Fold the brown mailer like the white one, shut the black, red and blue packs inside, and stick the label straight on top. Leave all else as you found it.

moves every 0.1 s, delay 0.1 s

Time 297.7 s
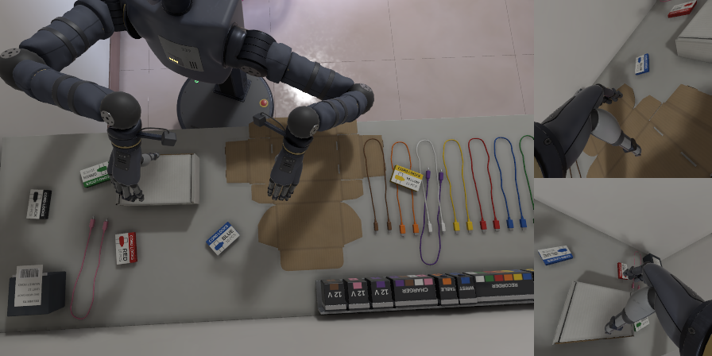C581 R423689282500600500468500405096t515488623i521606624m504606625r487607622l472604602e360661340 L510711287500600500532500595096t515512623i521394624m504394625r487393622l472396602e570712346

hold
R500498500 L500498500
R500494500e500494500 L500494500e500494500
R500487500e500487500 L500487500e500488500
R500481501e500481500 L500481501e500482500
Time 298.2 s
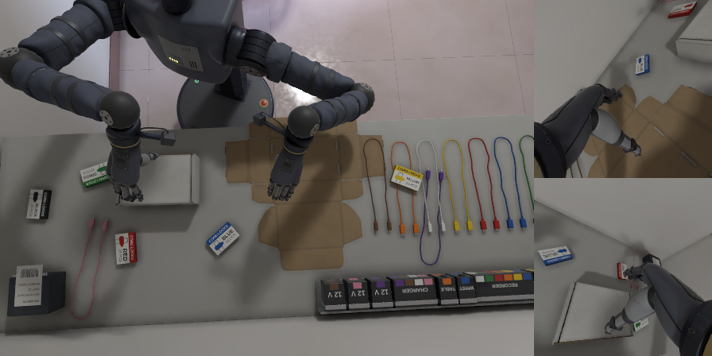C581 R423685282500600500468500405096t515488623i521606624m504606625r487607622l472604602e360658340 L510707287500600500532500595096t515512623i521394624m504394625r487393622l472396602e570709346

R500477501e500479500 L500477501e500477500
R500473500e501476501 L500473500e501473499
R500475500e501477501 L500475500e500475499
R500480500e500480500 L500480500e500480500
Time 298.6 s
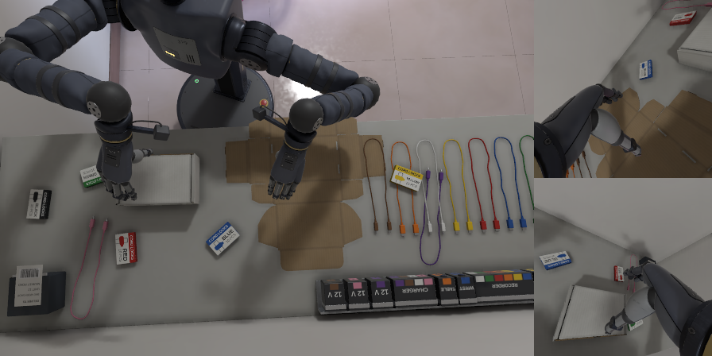C581 R423675282500600500468500405096t515488623i521606624m504606625r487607622l472604602e361649340 L510697287500600500532500595096t515512623i521394624m504394625r487393622l472396602e570699345

R500481500e500481500 L499481500e500481500
R500481500e500481500 L499481500e500481500
R500480500e500480500 L500480500e500480500
R500481500e499480500 L500481500e500481500
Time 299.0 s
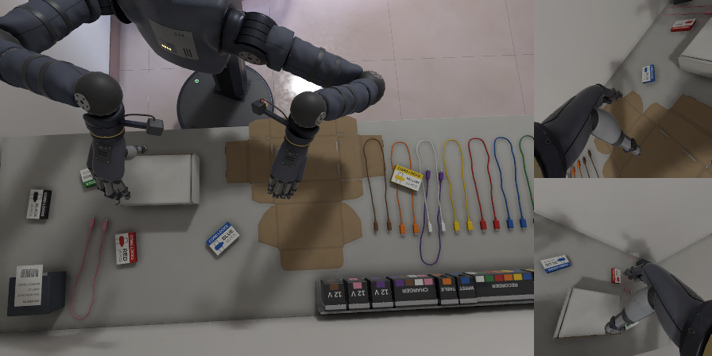C581 R424666282500600500468500405096t515488623i521606624m504606625r487607622l472604602e361640340 L510688287500600500532500595096t515512623i521394624m504394625r487393622l472396602e570690345

R499480500e499480500 L500480500e500481500
R499480500e499480500 L500480500e500480500
R500479501e500480500 L500479500e500480500
R500479501e500479500 L500479501e500479500
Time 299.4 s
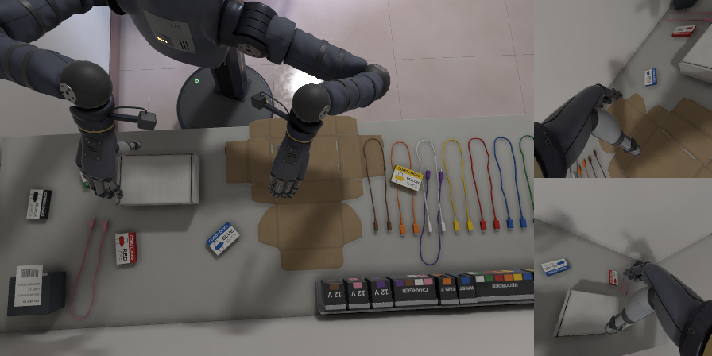C581 R423658282500600500468500405096t515488623i521606624m504606625r487607622l472604602e361632340 L510680287500600500532500595096t515512623i521394624m504394625r487393622l472396602e570682345

R500479500e500479500 L500479501e500479500
R500480500e500479500 L500480500e500480500
R500480500e500480500 L500480500e500480500
R500482500e499481499 L500482500e500482501
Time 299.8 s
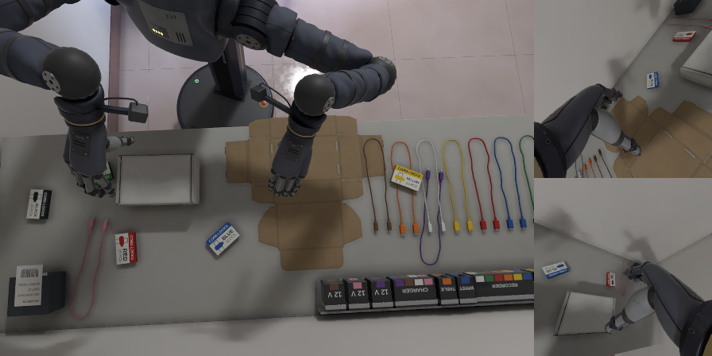C581 R423650282500600500468500405096t515488623i521606624m504606625r487607622l472604602e361623340 L510672287500600500532500595096t515512623i521394624m504394625r487393622l472396602e570673345

R500487500e498484499 L500487500e499487501
R500494500 L499494500e499494500
Le500498500
hold
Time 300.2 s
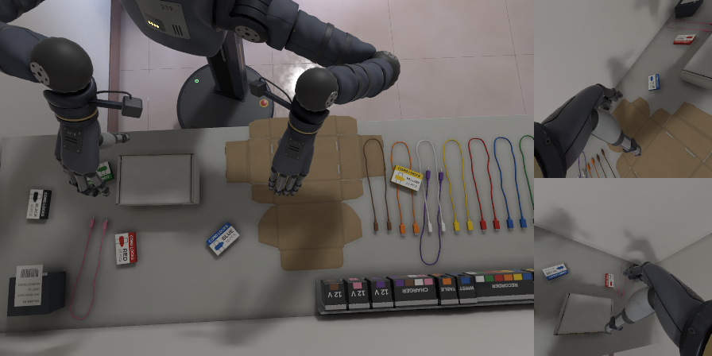C581 R423647282500600500468500405096t515488623i521606624m504606625r487607622l472604602e360618339 L510669287500600500532500595096t515512623i521394624m504394625r487393622l472396602e570670346

hold
hold
hold
hold
L499500499500501500500
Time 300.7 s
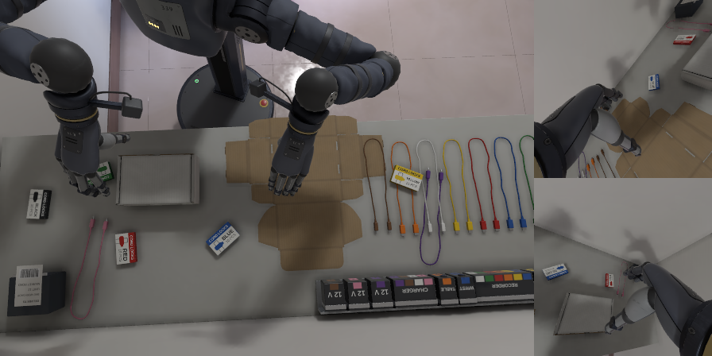C581 R424647282500600500468500405096t515488623i521606624m504606625r487607622l472604602e360618340 L510669287500600500532500595096t515512623i521394624m504394625r487393622l472396602e570669346

L497502498500502500500
L494503496500503500500
L492505495500504501500e498500496
L491506494501505501500e498501495
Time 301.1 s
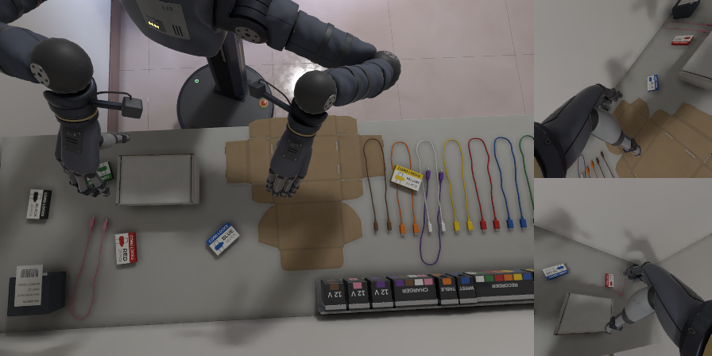C581 R424647282500600500468500405096t515488623i521606624m504606625r487607622l472604602e361619340 L508670286500600500535500594096t515512623i521394624m504394625r487393622l472396602e570669345

L489507492501506501500e498500494
L488509491500506500500e498498494
L486510491500507501500e498497495
L486511490500507501500e498496495
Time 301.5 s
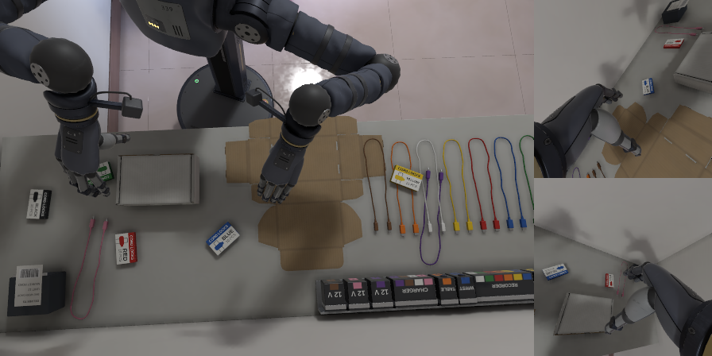C581 R424647282500600500468500405096t515488623i521606624m504606625r487607622l472604602e361618340 L503673282499600501543499590096t515512623i521394624m504394625r487393622l472396602e569668343

L485513490500508501500e498498494
L485515490500508501500e497499493
L486516489501508501500e498498494
L487517489500507501500e498496495
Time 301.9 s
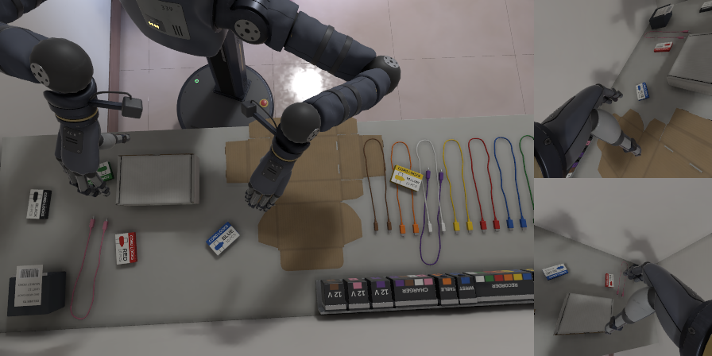C581 R423647282500600500468500405096t515488623i521606624m504606625r487607622l472604602e360618340 L497679278498600502554499584096t515512623i521394624m504394625r487393622l472396602e568666340

L487519489500507501500e498497494
R499500501 L488520490500507501500e498498495
L490520490499507501500e499497497
L492521490499506500500e500493497
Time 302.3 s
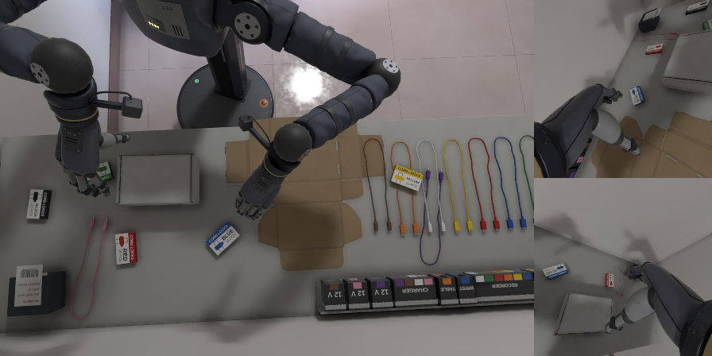C581 R423646282500600500468500405096t515488623i521606624m504606625r487607622l472604602e360618340 L491689273497600503564500577096t515512623i521394624m504394625r487393622l472396602e568665338

L494522491499505500500e500494498
L496521491499504500500e500492498
L498523492500504500500e501493499
L501521493499503500500e501496501
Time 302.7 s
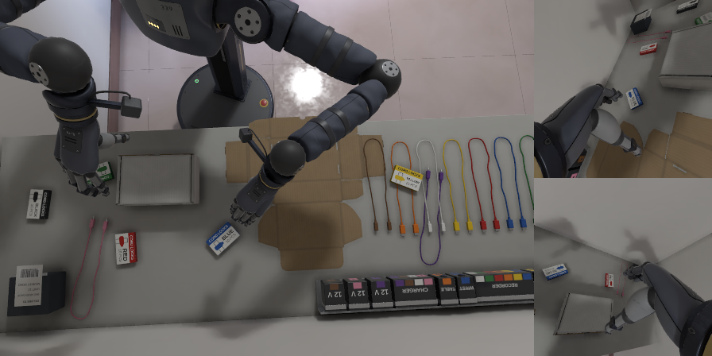C581 R423647282500600500468500405096t515488623i521606624m504606625r487607622l472604602e360619340 L490698269498600502569500573096t515512623i521394624m504394625r487393622l472396602e567662337

L502521494499503500500e501494500
L503520495499503500500
L504518495499502500500
L505518497499501500500e501497501
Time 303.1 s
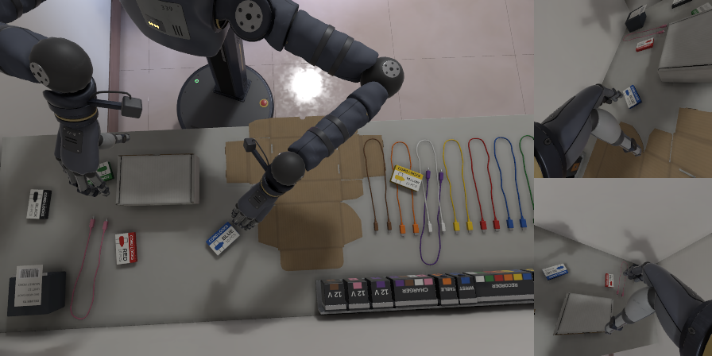C581 R423647282500600500468500405096t515488623i521606624m504606625r487607622l472604602e360618340 L491705267498600501571501570096t515512623i521394624m504394625r487393622l472396602e568661337

L504516497499501500500e501496501
L505513497499501500500e501496501
L504511498499501499500e502497501
R500500500 L504508499
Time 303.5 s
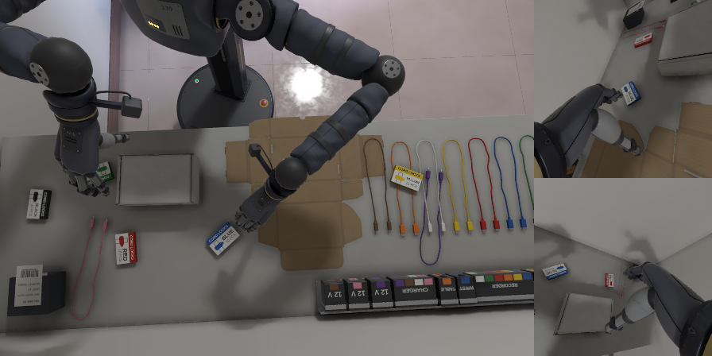C581 R423646282500600500468500405096t515488623i521606624m504606625r487607622l472604602e360618340 L493713265498600499573501569096t515512623i521394624m504394625r487393622l472396602e568659337

L502506499
L502504500
L501502500
hold
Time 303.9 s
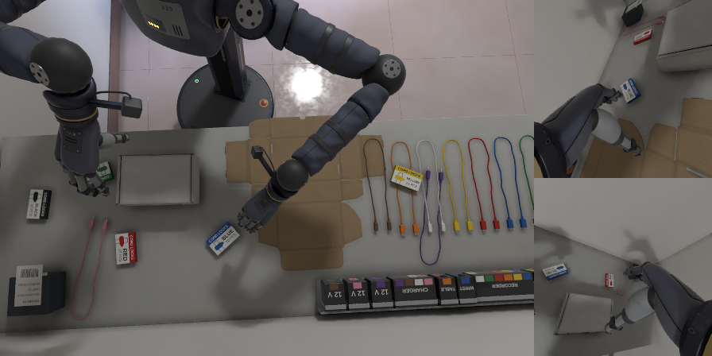C581 R423647282500600500468500405096t515488623i521606624m504606625r487607622l472604602e360618340 L494714265499600499573501569096t515512623i521394624m504394625r487393622l472396602e568659338

hold
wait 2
R502502501501500498500
R506504501502499495500
R510507502503499491500e496504500
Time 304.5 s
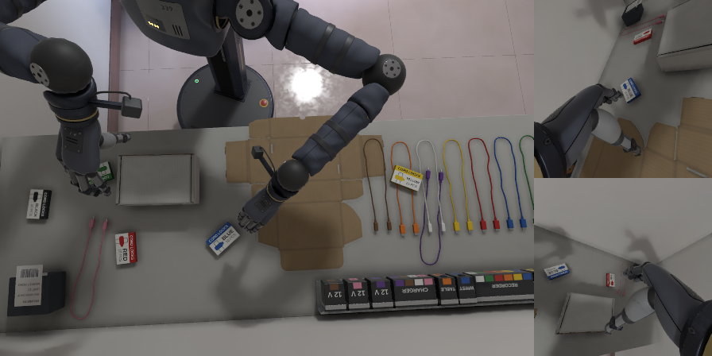C581 R426648282505600502469503405096t515488623i521606624m504606625r487607622l472604602e360619339 L494715265499600499573501569096t515512623i521394624m504394625r487393622l472396602e568659338

R514509503505499488500e495503501
R518510506507499484500e494505500
R522510507508499480500e493509498
R526509509510500477500e491511499
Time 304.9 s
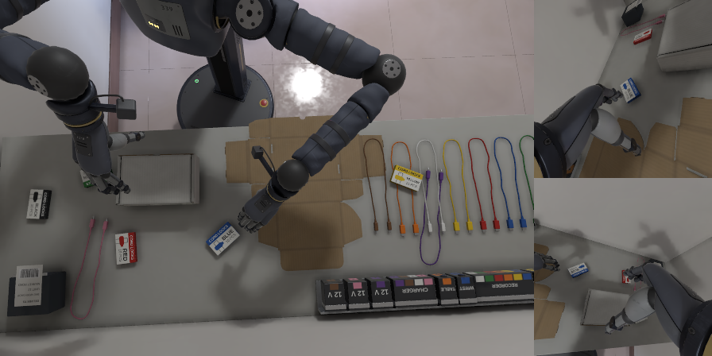C581 R433651285526596511473518405096t515488623i521606624m504606625r487607622l472604602e358622339 L494714265499600499573502569096t515512623i521394624m504394625r487393622l472396602e568659338

R529507511512501473500e490512499
R532502512514502470500e490513499
R533496513517504467500e489515499
R532488513520507464500e489516499
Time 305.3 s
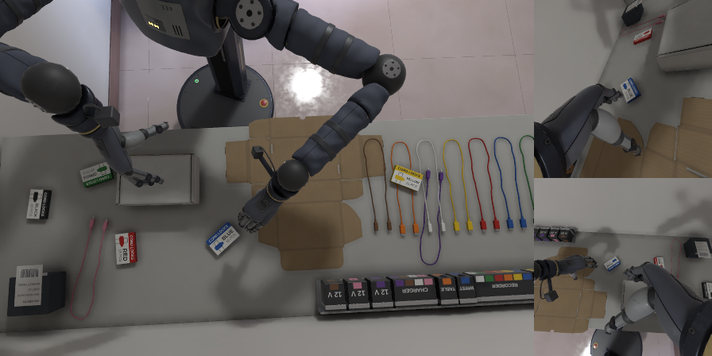C581 R448652291563573527484547413096t515488623i521606624m504606625r487607622l472604602e354627338 L494715265499600499573501569096t515512623i521394624m504394625r487393622l472396602e568659338

R529481510523509461500e487518500
R525473505526511459500e487519500
R518466499530514458500e486520501
R509460491533516457500e486520502
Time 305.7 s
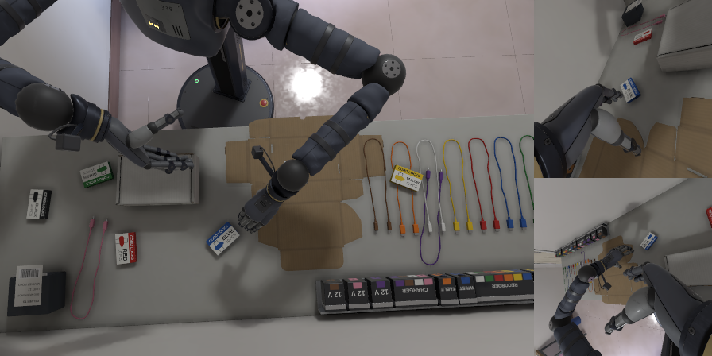C581 R461636293596504528513581443096t515488623i521606624m504606625r487607622l472604602e349634338 L494715265499600499573501569096t515512623i521394624m504394625r487393622l472396602e568659338

R498458480536518456500e487522502
R485460469540519456500e486524503
R473466458543520456500e485524505
R463474451544522457500e487522505
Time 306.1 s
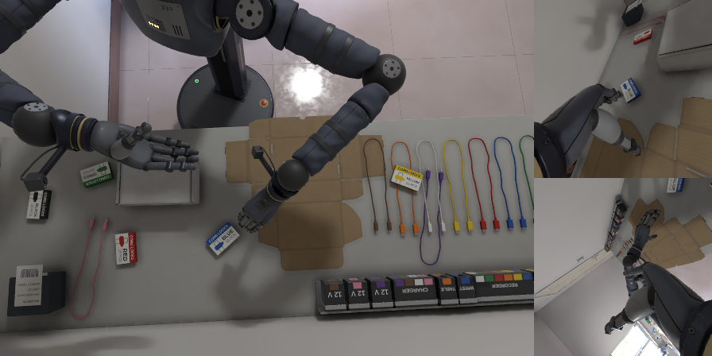C581 R455619280584446491551583479096t515488623i521606624m504606625r487607622l472604602e343643340 L494714265499600499573502569096t515512623i521394624m504394625r487393622l472396602e568659338

R460480450543521458500e491517504
R462484454540520460500
R464492458539519464500
R464502462539518466500
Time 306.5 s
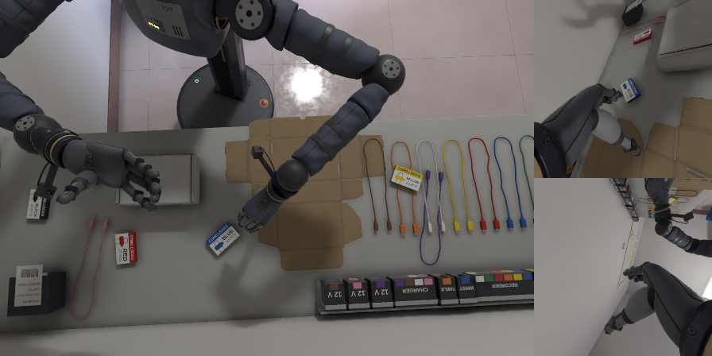C581 R437612257535434433588547499096t515488623i521606624m504606625r487607622l472604602e341649341 L494715265499600499573501569096t515512623i521394624m504394625r487393622l472396602e568660338

R461510466539518467500e501503499
R459512470539519468500e501501499 Le500498499
R460512477538518469500e503497498
R464513486537517470500e502495499
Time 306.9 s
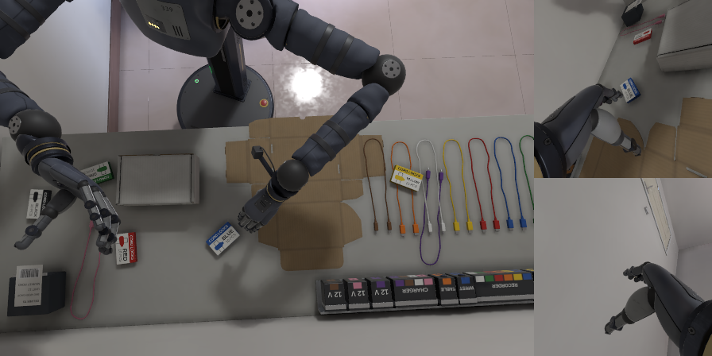C581 R418618243490478403599504488096t515488623i521606624m504606625r487607622l472604602e341649340 L494714265499600499573502569096t515512623i521394624m504394625r487393622l472396602e568659338

R469520494537515473500e502496499
R475529500537513475500e502497499
R479541505537512477500e500501500
R482550509536510479500e498504501
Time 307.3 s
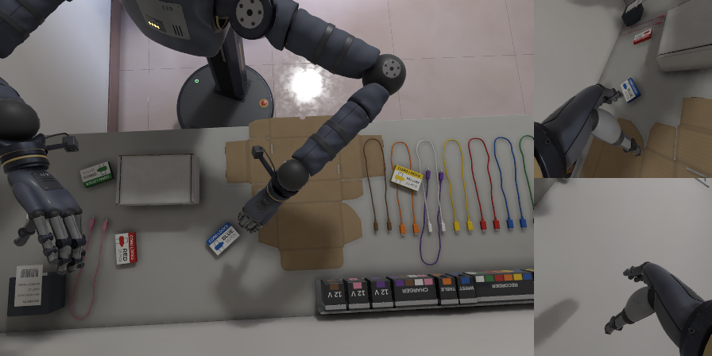C581 R406636243473545415590479461096t515488623i521606624m504606625r487607622l472604602e341648340 L494714265499600499573501569096t515512623i521394624m504394625r487393622l472396602e568659338

R483557513535509480500e494509503
R483566514535510481500e493515504
R482573515534511482500e492518505
R482580516533511483500e490521507
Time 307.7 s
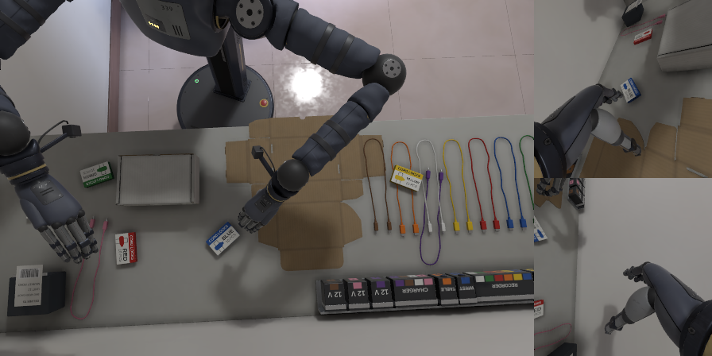C581 R399667251481586452576482438096t515488623i521606624m504606625r487607622l472604602e338654342 L494714265499600499573501569096t515512623i521394624m504394625r487393622l472396602e568659338

R482576517530511484500e489521509
R484568519527511486500e491523509
R487555519522510489500e492517508
R491543517517508491500e494513506
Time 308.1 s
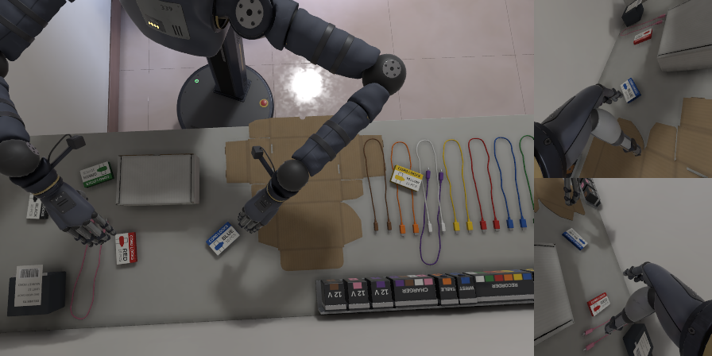C581 R393692259494599486565493424096t515488623i521606624m504606625r487607622l472604602e334662346 L494715265499600499573501569096t515512623i521394624m504394625r487393622l472396602e568659338

R494531513513506494500e496510505
R496519509509504496500e498506503
R498509505
R499503501501501499500
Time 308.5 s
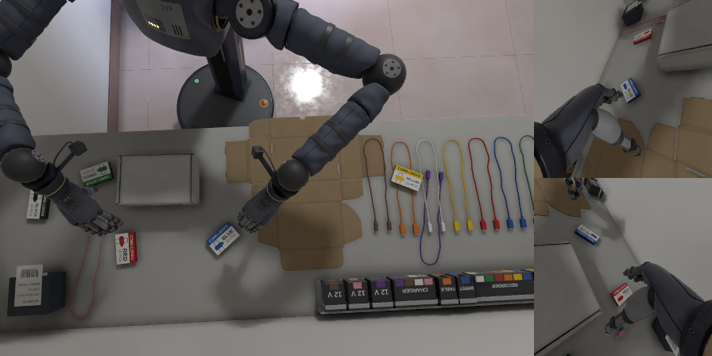C581 R392702264500600500559500419096t515488623i521606624m504606625r487607622l472604602e333666347 L494715265499600499573501569096t515512623i521394624m504394625r487393622l472396602e568659338

hold
hold
hold
B497500497
B488500485
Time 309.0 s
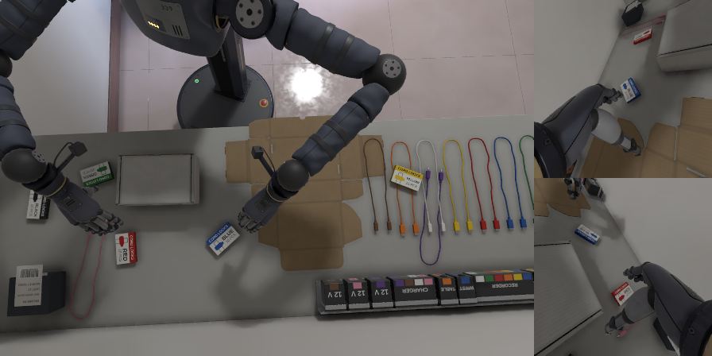C581 R392702264500600500559500419096t515488623i521606624m504606625r487607622l472604602e333666348 L494715265499600499573501569096t515512623i521394624m504394625r487393622l472396602e568659338

B474501468
R499498504 L499498503 B460502450
R498497506 L498496505499501500500 B451503440
B446503434
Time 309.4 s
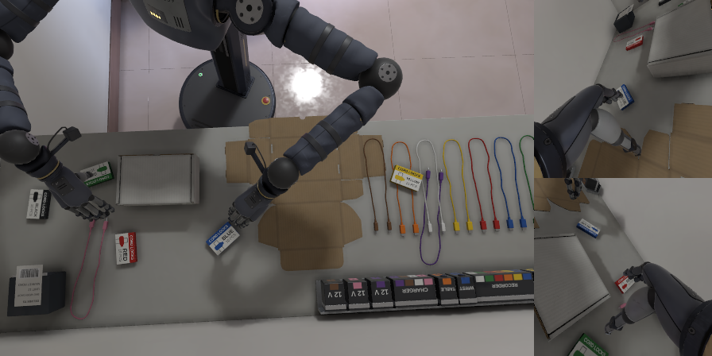C581 R378702286500600500548500412096t515488623i521606624m504606625r487607622l472604602e331666377 L480715274499600499581501558096t515512623i521394624m504394625r487393622l472396602e563659336

R500499501 L500499500 B445503434
R501500499 B448503438
B456502447
B468501462
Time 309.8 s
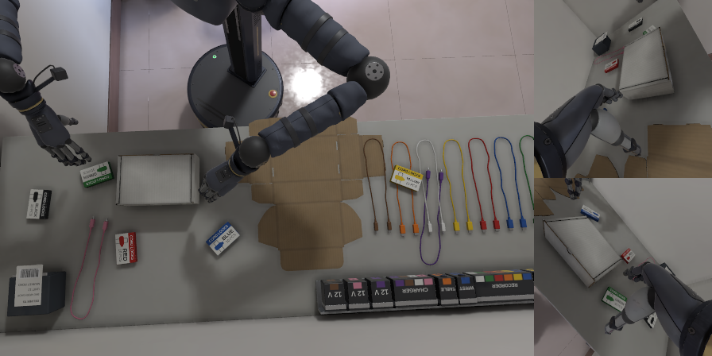C581 R367702318500600500532499405096t515488623i521606624m504606625r487607622l472604602e336666419 L465714288498600499590502543096t515512623i521394624m504394625r487393622l472396602e557659335

R500501498 L500501499 B483501479
R500502496 B492500495
R500503495 L501503496 B490500507
B478500515
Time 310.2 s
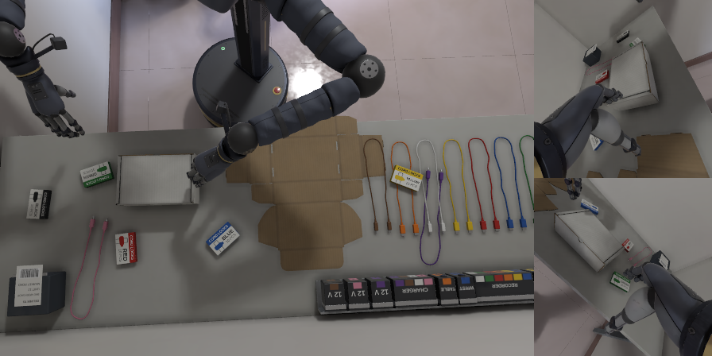C581 R366703328501600500528500404096t515488623i521606624m504606625r487607622l472604602e340666427 L462715294499600500592501539096t515512623i521394624m504394625r487393622l472396602e558659338

L503498503 B465500522
R505495505 L504496506499499501500 B454499529
R505495505 B446499535
B440498537
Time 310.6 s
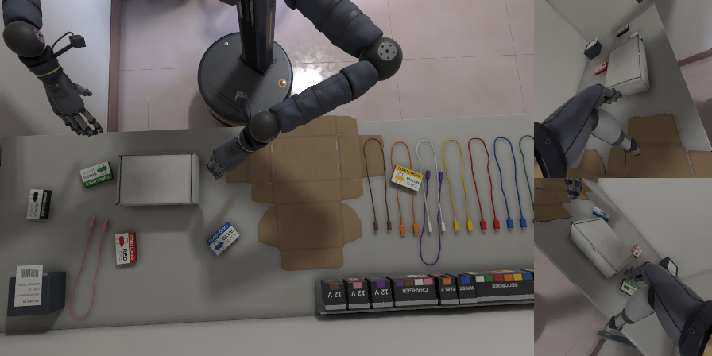C581 R384702334501600500534500406096t515488623i521606624m504606625r487607622l472604602e353666432 L482714307498600499589502545096t515512623i521394624m504394625r487393622l472396602e577659360

L500501499 B436498539
B434498540
B434498539
B437498538
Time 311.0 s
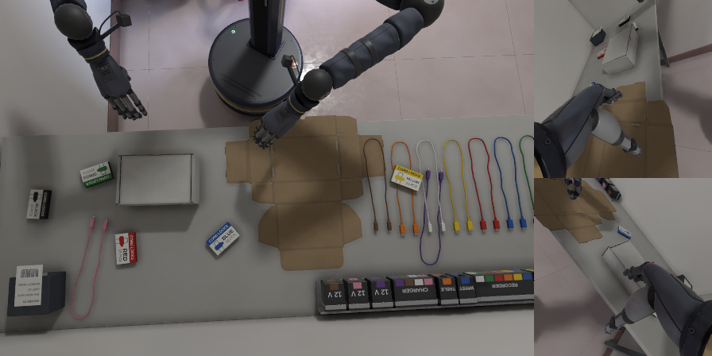C581 R413702347500600500545500410096t515488623i521606624m504606625r487607622l472604602e371666441 L513715331498600499583502555096t515512623i521394624m504394625r487393622l472396602e602659396

R500500500 B443498535
B451498530
B460499524
L498501499 B471499516
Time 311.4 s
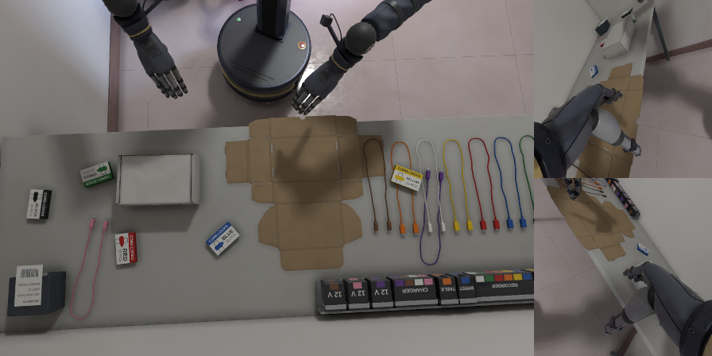C581 R437702362500600500553500415096t515488623i521606624m504606625r487607622l472604602e384666450 L539714356498600498577502564096t515512623i521394624m504394625r487393622l472396602e619659427

R497501499 L497500499 B483500509
B496500504
B509500507
B521500517
